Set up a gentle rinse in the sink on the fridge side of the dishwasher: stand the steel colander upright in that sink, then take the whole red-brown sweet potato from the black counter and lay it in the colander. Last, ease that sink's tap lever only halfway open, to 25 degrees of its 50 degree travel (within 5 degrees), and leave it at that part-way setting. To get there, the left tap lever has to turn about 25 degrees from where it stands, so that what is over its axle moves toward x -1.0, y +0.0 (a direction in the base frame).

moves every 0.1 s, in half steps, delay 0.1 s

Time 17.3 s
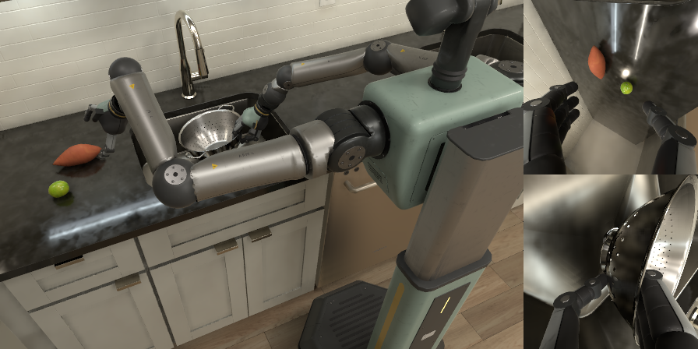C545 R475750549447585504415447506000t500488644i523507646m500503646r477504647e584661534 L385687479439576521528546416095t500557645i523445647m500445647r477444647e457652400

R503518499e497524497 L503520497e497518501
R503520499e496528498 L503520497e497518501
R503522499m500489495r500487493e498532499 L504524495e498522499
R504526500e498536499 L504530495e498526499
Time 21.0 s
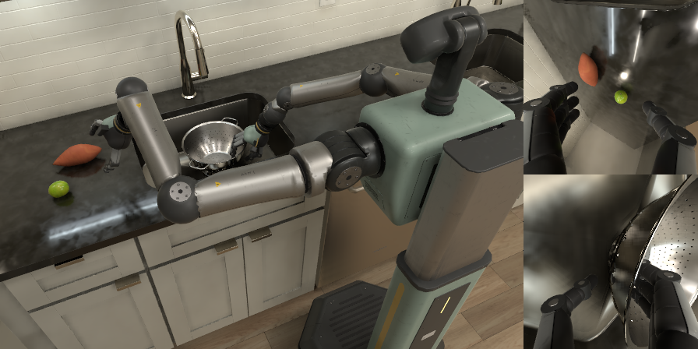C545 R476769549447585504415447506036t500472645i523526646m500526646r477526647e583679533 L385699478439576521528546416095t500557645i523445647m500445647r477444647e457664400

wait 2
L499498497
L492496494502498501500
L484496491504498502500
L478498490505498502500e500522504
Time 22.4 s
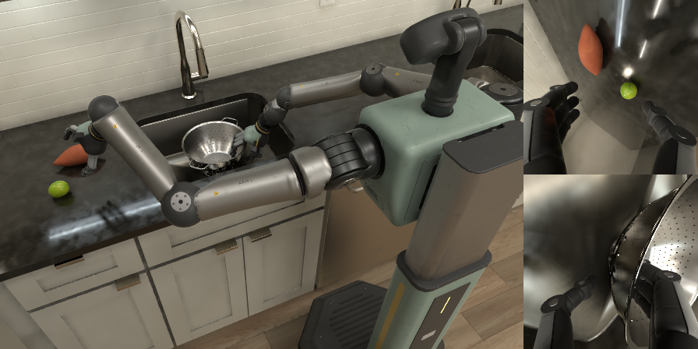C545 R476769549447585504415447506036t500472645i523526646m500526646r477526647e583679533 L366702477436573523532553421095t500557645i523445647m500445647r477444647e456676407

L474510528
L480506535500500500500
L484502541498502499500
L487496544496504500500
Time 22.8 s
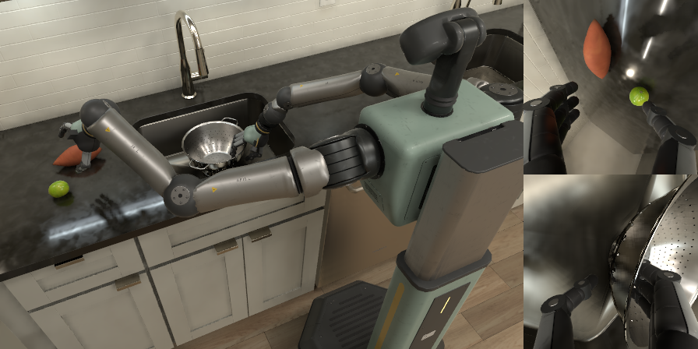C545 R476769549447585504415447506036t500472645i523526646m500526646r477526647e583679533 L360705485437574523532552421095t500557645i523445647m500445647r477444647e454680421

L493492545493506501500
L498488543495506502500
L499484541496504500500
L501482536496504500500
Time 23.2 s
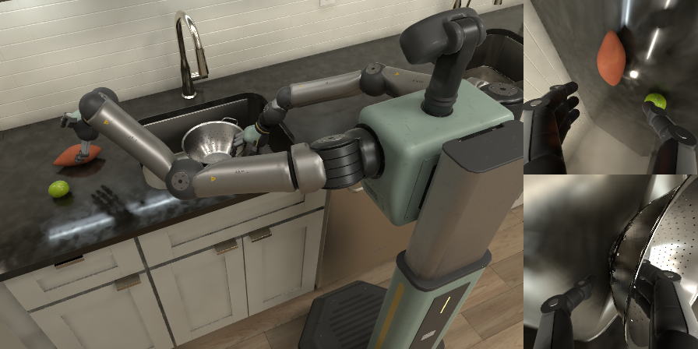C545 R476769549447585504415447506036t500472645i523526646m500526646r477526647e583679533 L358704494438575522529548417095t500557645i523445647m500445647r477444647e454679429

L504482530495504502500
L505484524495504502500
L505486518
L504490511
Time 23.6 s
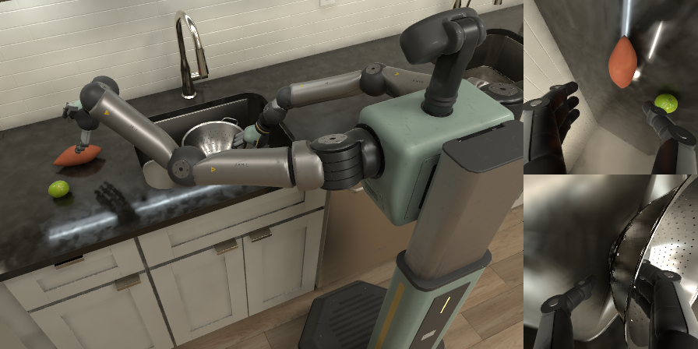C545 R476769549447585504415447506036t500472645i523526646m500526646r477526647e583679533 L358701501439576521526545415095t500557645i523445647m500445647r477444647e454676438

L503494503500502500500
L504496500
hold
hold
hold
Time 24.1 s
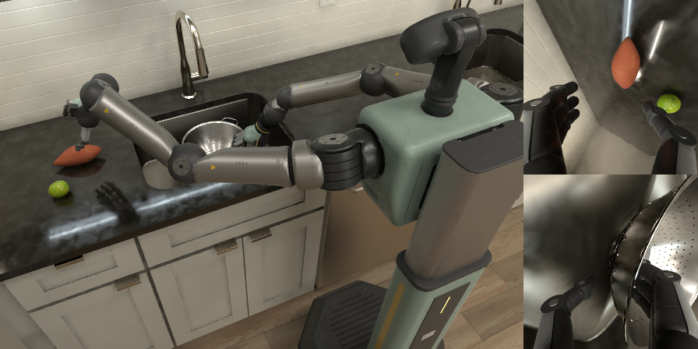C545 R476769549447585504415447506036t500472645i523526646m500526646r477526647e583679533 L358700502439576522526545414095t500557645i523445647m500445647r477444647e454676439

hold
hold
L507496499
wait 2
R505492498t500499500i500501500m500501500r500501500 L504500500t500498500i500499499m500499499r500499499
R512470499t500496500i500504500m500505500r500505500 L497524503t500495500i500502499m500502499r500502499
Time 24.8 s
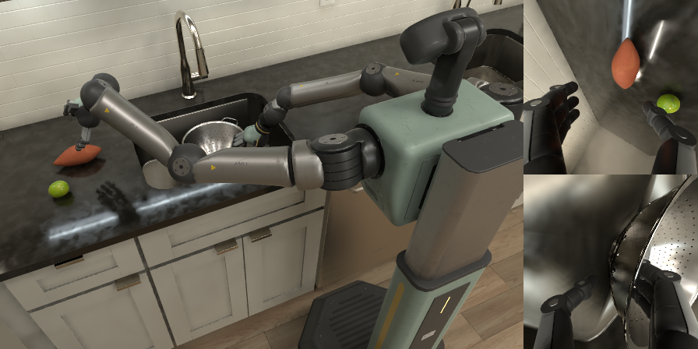C545 R476769549447585504415447506036t500472645i523526646m500526646r477526647e583679533 L358700502439576522526545414095t500557645i523445647m500445647r477444647e454676439

R521444498t500494500i500506500m500506500r500506500 L489550506498500499500i500504500m500504500r500504500
R525428498 L486566507t500497500i500501500m500501500r500501500
R528420497e528446530 L485572509t500490501i500504501m500504501r500504501
R530414496e526440529 L484564506t500500501i500503500m500503500r500503500
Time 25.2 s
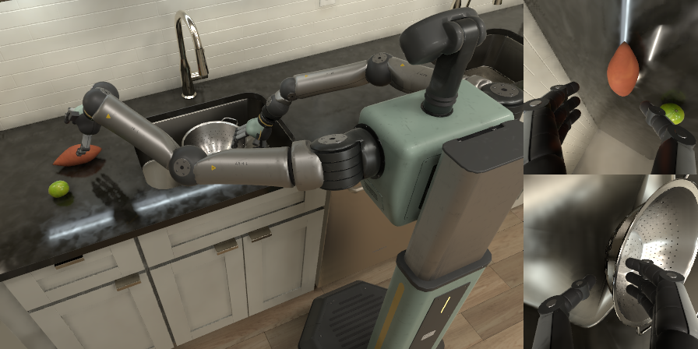C545 R479758549447585504415447506045t500468645i523531646m500531647r477531647e589672540 L355710504440577521526544414089t500553645i523447647m500447647r477447647e454678440

R533412495e531440525 L485550504499500502500t500499500i500505500m500505500r500505500
R539408496 L488538501t500500499i500504500m500504500r500504500
R546406495 L495530502t500497499i500505500m500505500r500505500
R548404495 L499516502t500493500i500507500m500507500r500508500
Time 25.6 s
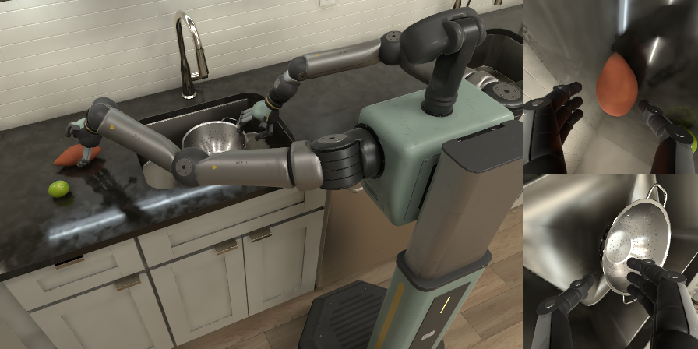C545 R486740548447585504415447506047t500467645i523532646m500532647r477532647e597658547 L351723505439577520526543414082t500551645i523451647m500451647r477451647e455681442

R550406496e543446517 Lt500491500i500510500m500510500r500510500
R558412498e552444517 Lt500491500i500511500m500511500r500511500
R568418500t500498500i500502500m500502500r500502500e560452518 Lt500492500i500512500m500512500r500512500
R577430504t500494500i500505500m500506500r500506500e568462520 Lt500503500i500503500m500503500r500503500
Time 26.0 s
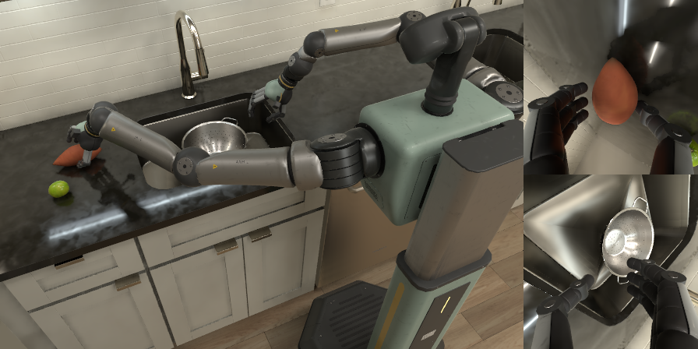C545 R497719548447585505416447506047t500466645i523532646m500532647r477532647e609646552 L351725505439577520526544414066t500544645i523460647m500460647r477460647e455682443

R585440510t500491500i500509500m500509500r500509500e577468519 Lt500497500i500501500m500501500r500501500
R592454515t500490500i500510500m500510500r500510500e584476518 Lt500488498i500504499m500504499r500504499
R598466516i500507500r500507500e590488519 Lt500476495i500510498m500510498r500510498
R604476518498500499500e596492515 Lt500477495m500510498
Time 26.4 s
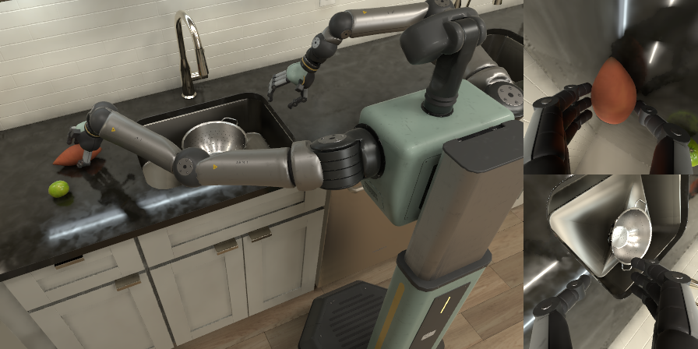C545 R515706550447585504416447506062t500460645i523539647m500539647r477539647e627638556 L351725505439577520526544414059t500541645i523465647m500465647r477465647e455682443

R603482520e596498510 Lt500474493i500518496m500519496r500515497
R605484521e599500505 Lt500475494i500520496m500521496
R603484520e595504499 Lm500522496
R603484520e595506492 Lm500521496r500508498
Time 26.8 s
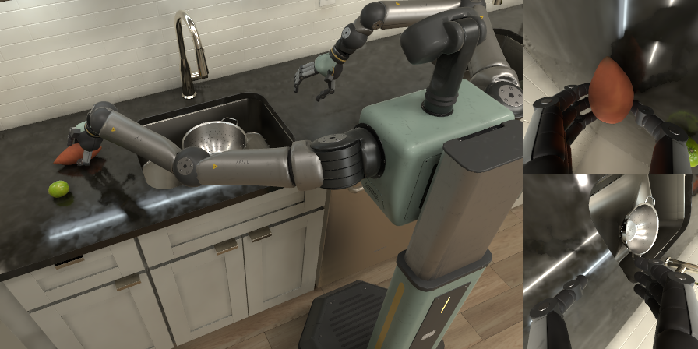C545 R540702555447585504416447506069t500456645i523542646m500543647r477543647e655638558 L351725505439577520526544414054t500537644i523466646m500466647r477474645e455682443

R603484520e599504485 L505492498t500474493m500520496
R603486520 L509472500
R594488516 L513448501
R575488514 L517432501
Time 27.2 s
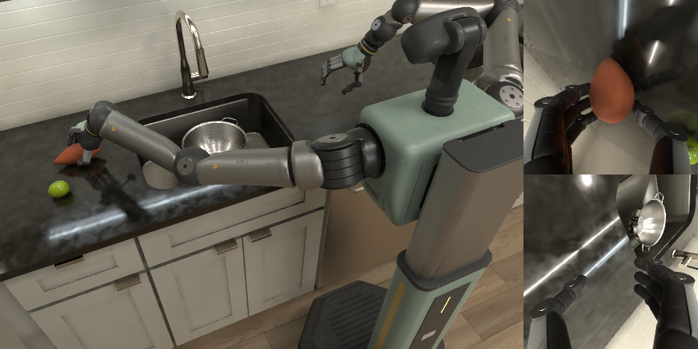C545 R562698559447585504416447506070t500456645i523542646m500543647r477543647e677640554 L351722505439577520526544414054t500538644i523467646m500466647r477475645e455680443

R547492508 L519428502
R523496504 L514442502
R506498501 L510462502
L506478501
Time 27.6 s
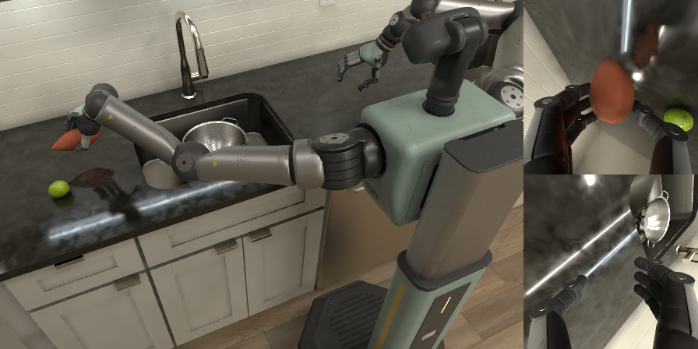C545 R570697561447585504416447506070t500456645i523542646m500543647r477543647e682641552 L354710506439577521526544414054t500538644i523467646m500466647r477475645e455677443

hold
hold
hold
Le500488504
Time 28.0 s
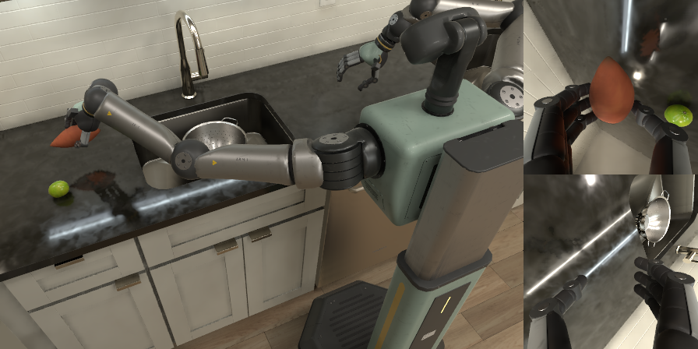C545 R570697561447585504415447506070t500456645i523542646m500543647r477543647e682641552 L354708506439577521526544414054t500538644i523467646m500466647r477475645e455676443

Le497478501
L505496498e501478503
Le501476503
Le499476502
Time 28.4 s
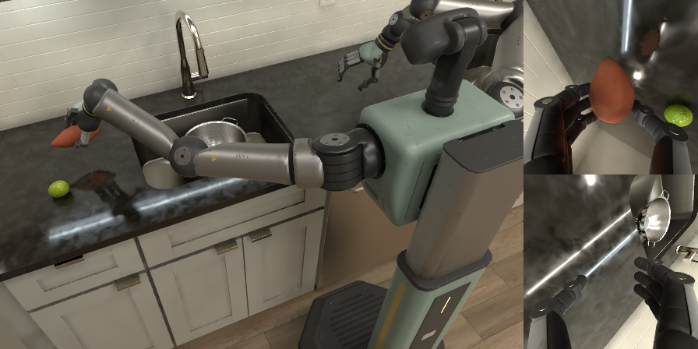C545 R570697561447585504415447506070t500456645i523542646m500543647r477543647e682641552 L354708507439577520526544414054t500538644i523467646m500466647r477475645e454672443

L505496498e498476504
Re497496501 Le500476504
hold
L504496500e499478506
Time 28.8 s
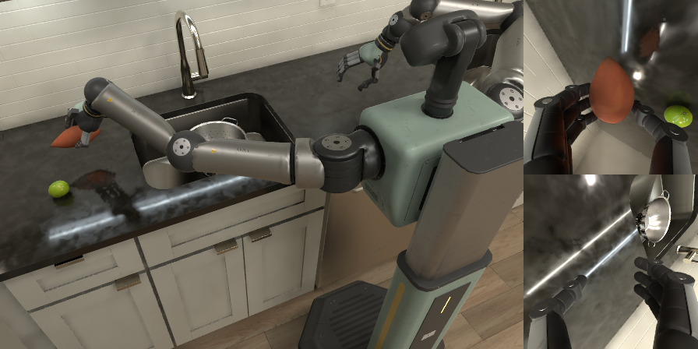C545 R570697561447585504415447506070t500456645i523542646m500543647r477543647e682640552 L354707506439576520526544414054t500538644i523467646m500466647r477475645e454667442

Le501476507
hold
L505496498e501480507
L505498498501502498500e500474509
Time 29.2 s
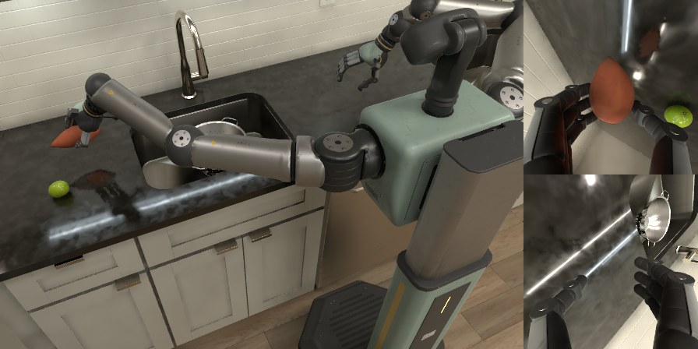C545 R570697561447585504415447506070t500456645i523542646m500543647r477543647e682640552 L354708507439576520526544414054t500538644i523467646m500466647r477475645e454663442

Le500478509
hold
hold
L509496500498500499500
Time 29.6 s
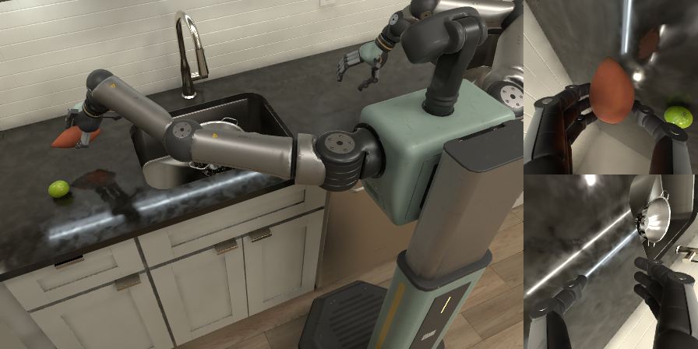C545 R570697561447585504415447506070t500456645i523542646m500543647r477543647e682640552 L354708506440577521526544414054t500538644i523467646m500466647r477475645e454660442

L533496504498504495500
L561496510498510490500
L585496512497514488500
L600496516497516483500
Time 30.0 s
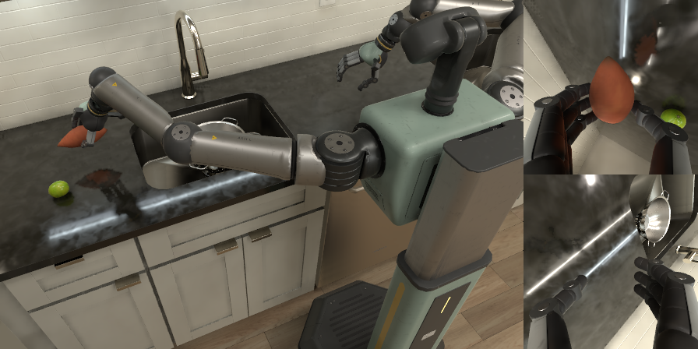C545 R570697561447585504415447506070t500456645i523542646m500543647r477543647e682640552 L363708508445580523524541412054t500538644i523467646m500466647r477475645e453661437

L605498516496516480500
L604498518496516480500
L606498519496518480500e500484496
L605498521496518480500e502468496
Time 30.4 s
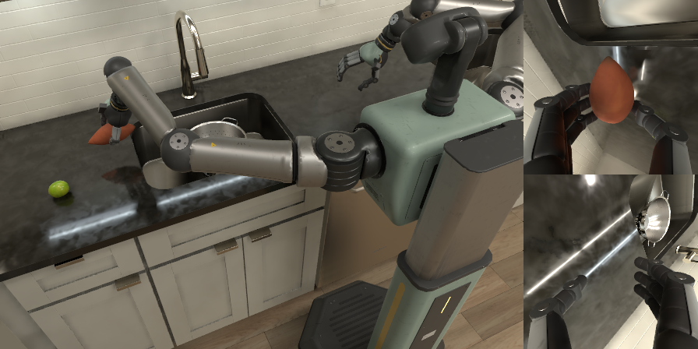C545 R570697561447585504415447506070t500456645i523542646m500543647r477543647e682640552 L385708512459587526518536408054t500538644i523467646m500466647r477475645e453660433

L606498519496518480500e503462493
L605500516496518480500e504460495
L603504520496516480500e505466504
L603508524495514482500e504476515
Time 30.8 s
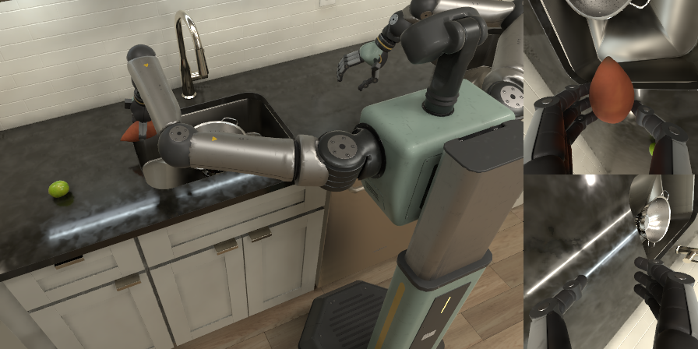C545 R570697561447585504415447506070t500456645i523542646m500543647r477543647e682640552 L404709517472592528511532406054t500538644i523467646m500466647r477475645e453654431

L600514532496514485500e504478520
L595520536497512488500e505474522
L593528542498508490500e508472532
L589534546499506493500e510472537
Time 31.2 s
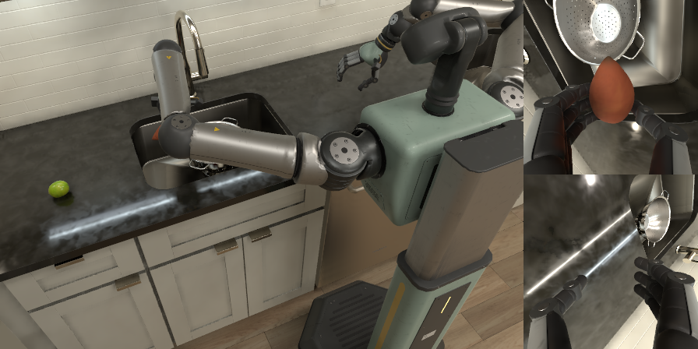C545 R570697561447585504415447506070t500456645i523542646m500543647r477543647e682640552 L426713524485595527505528404054t500538644i523467646m500466647r477475645e454649434

L579538549500504496500e508488545
L577544554e509498554
L572550554e510506561
L566552554e512512562
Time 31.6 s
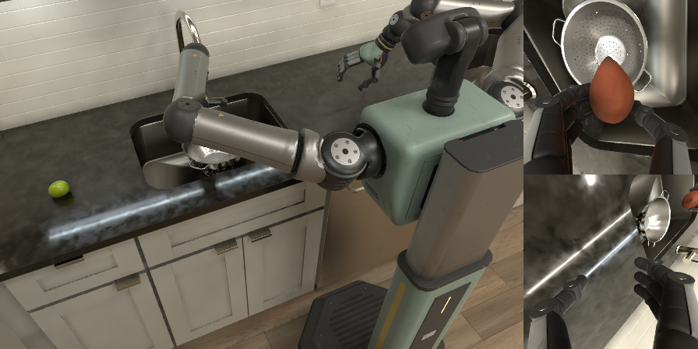C545 R570697561447585504415447506070t500456645i523542646m500543647r477543647e682640552 L445723537489596526503527404054t500538644i523467646m500466647r477475645e457646446

L556564547501500498500
L544576539
L524586529
L510592518
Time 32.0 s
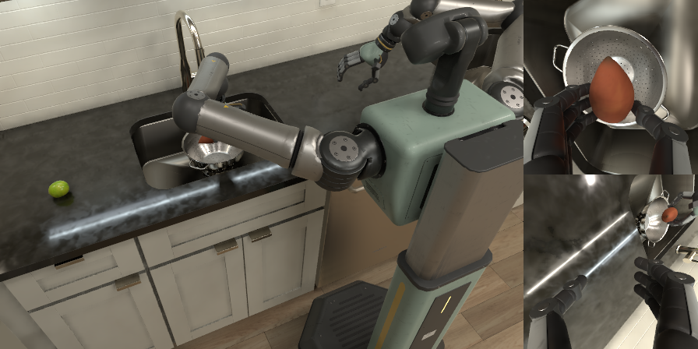C545 R570697561447585504415447506070t500456645i523542646m500543647r477543647e682640552 L456737546489596526503527404054t500538644i523467646m500466647r477475645e458650456

L500588511
L497580507
L498558504
L500540500
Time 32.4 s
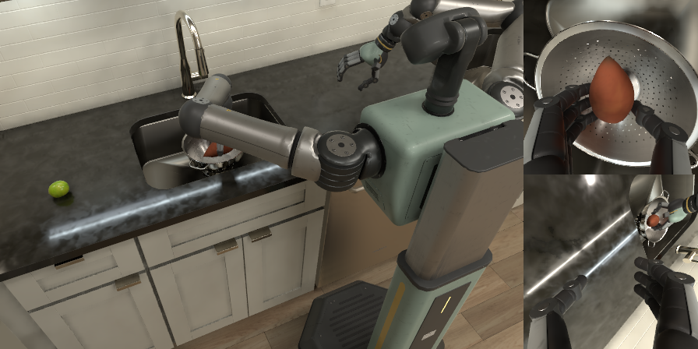C545 R570697561447585504415447506070t500456645i523542646m500543647r477543647e682640552 L456759550490596526503527404054t500538644i523467646m500466647r477475645e460662462

L501530498
L502524496t500480496i500514498m500515497r500506499
L502512496t500493499i500505499m500505499r500502499
L501502498t500501500i500499500m500499500r500499500
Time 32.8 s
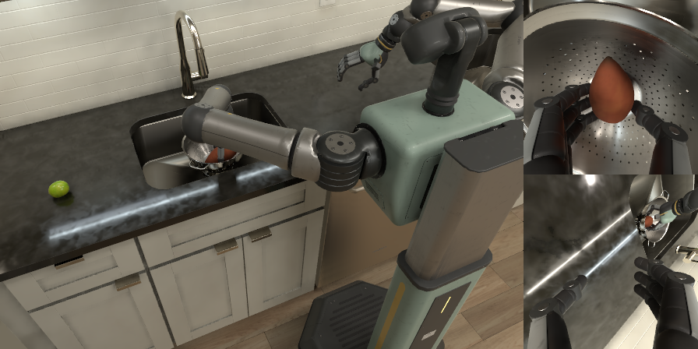C545 R570697561447585504415447506070t500456645i523542646m500543647r477543647e682640552 L456766550489596526503527404054t500538644i523466647m500466647r477475645e460665463

hold
Li500499500m500499500r500499500
Lt500501500i500499500m500499500r500498500
Lt500503500i500497500m500496500r500495501
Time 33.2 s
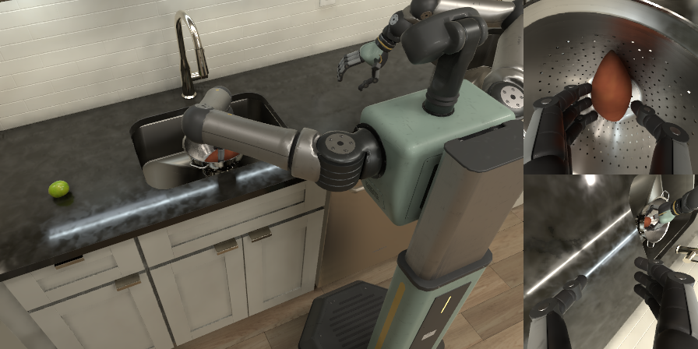C545 R570697561447585504415447506070t500456645i523542646m500543647r477543647e682640552 L456766550489596527503527404056t500539644i523465647m500465647r477474645e460665463

Lt500507500i500493500m500493500r500487501
Lt500510500i500490500m500490500r500483501
Li500491500r500485501
Lt500504501
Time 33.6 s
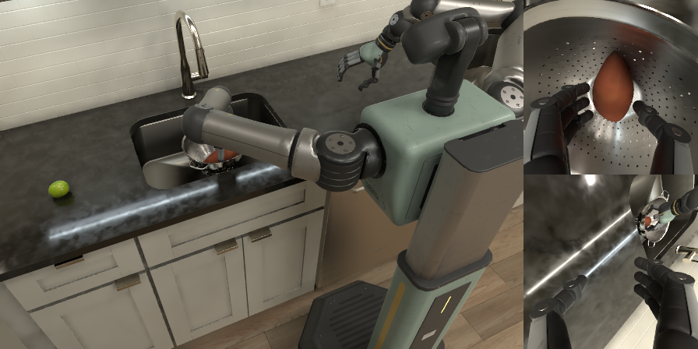C545 R570697561447585504415447506070t500456645i523542646m500543647r477543647e682640552 L456766550489596527503527404070t500545644i523458647m500457647r477461646e460665463

L503498499t500501500
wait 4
L501498498
L498498499
hold
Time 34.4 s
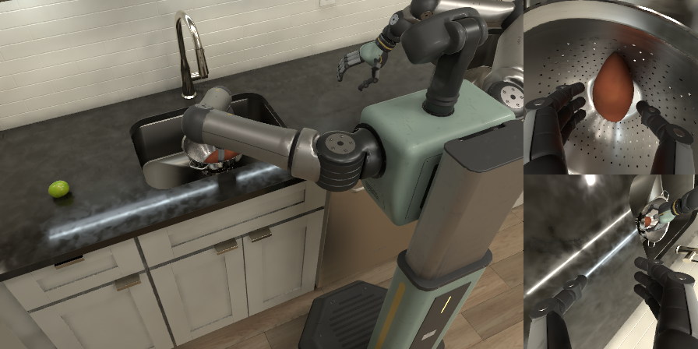C545 R570697561447585504415447506070t500456645i523542646m500543647r477543647e682640552 L456766550489596527503527404076t500548645i523454647m500454647r477455647e460665463

hold
hold
L503468493t500503500i500497500m500497500r500496500
L507438485e493468481
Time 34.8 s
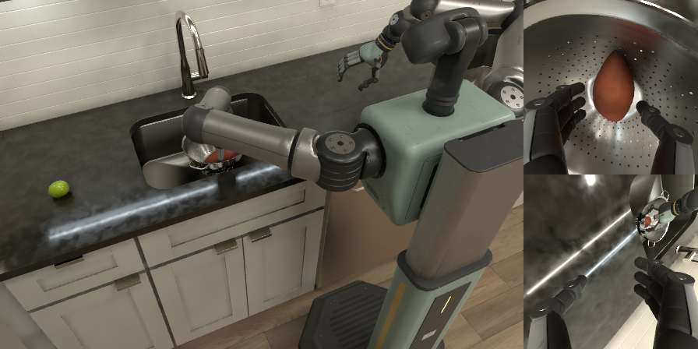C545 R570697561447585504415447506070t500456645i523542646m500543647r477543647e682640552 L456766550489596526503527404076t500548645i523454647m500454647r477455647e460665463

L506416481m500497500e493456477
L509408480500502500500e494458475
L513404486500504504500e498458484
L520404496500506509500t500497500i500501500m500501500r500501500e503456493
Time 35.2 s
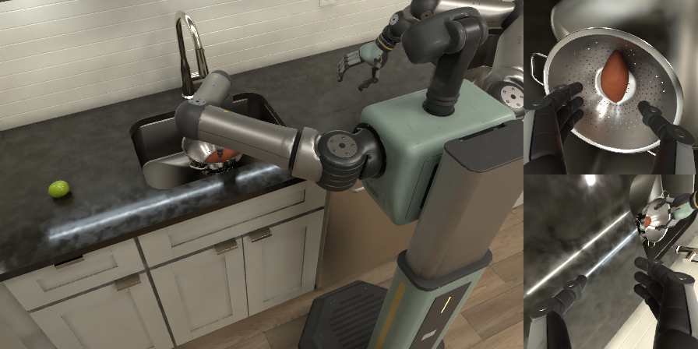C545 R570697561447585504415447506070t500456645i523542646m500543647r477543647e682640552 L458744546489595528501528404081t500550645i523452647m500452647r477451647e458654456

L529412509501510518500t500493500i500505500m500505500r500505500e510460511
L538418524502516525500t500490500i500508500m500509500r500508500e518458528
L542432534502518529500t500489500i500511500m500511500r500511500e525460542
L542446539504518530500i500512500m500512500r500512500e529466548
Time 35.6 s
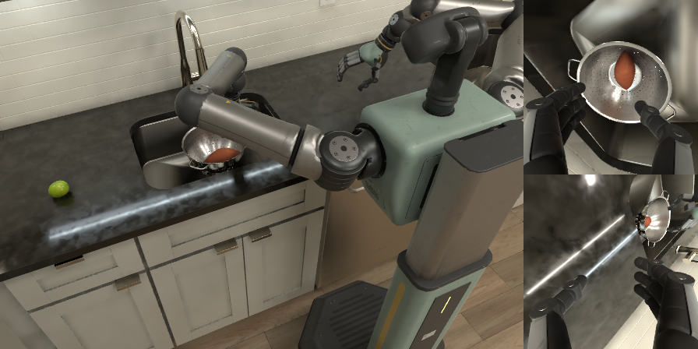C545 R570697561447585504415447506070t500456645i523542646m500543647r477543647e682640552 L464728550478593531489529405069t500544645i523457647m500457647r477456647e460647458

L541450540504520530500t500492500i500512500m500512500r500512500e532466550
L537452539504520530500t500491500i500512500m500512500r500512500e535466549
L535450540506520531500t500489500i500512500m500512500r500512500
L528450541503520532500t500489500i500505500m500505500r500506500e543460546
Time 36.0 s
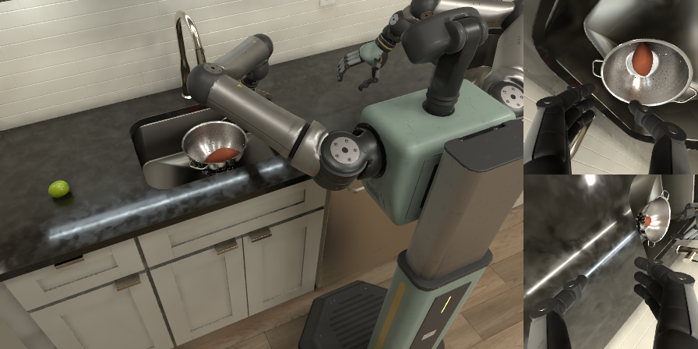C545 R570697561447585504415447506070t500456645i523542646m500543647r477543647e682640552 L473716561461583539466526410043t500533645i523472647m500472647r477472647e468638470

L515448544503520532500t500495500i500505500m500505500r500505500e546452538
L500446548506520531500t500495500r500503500e538462528
L484444550506520531500i500503499m500503499r500503499
L470442552504520530500t500491498i500505499m500505499r500506499
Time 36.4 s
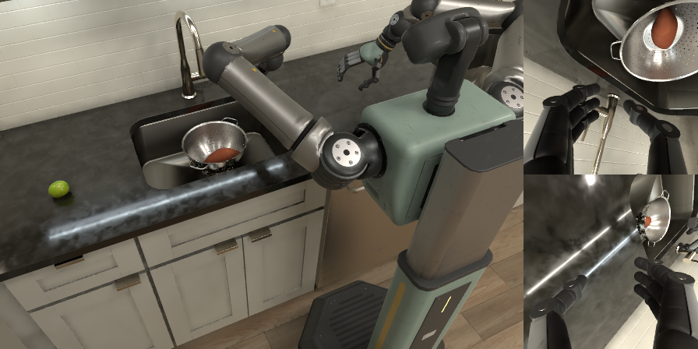C545 R570697561447585504415447506070t500456645i523542646m500543647r477543647e682640552 L473704572449571548447518417032t500526645i523477647m500477647r477477647e476629476

L455440556504520530500t500498500i500501500m500501500r500501500
L445438559507520529500i500499500m500499500r500499500
L440440556507520529500
L440444550506518527500
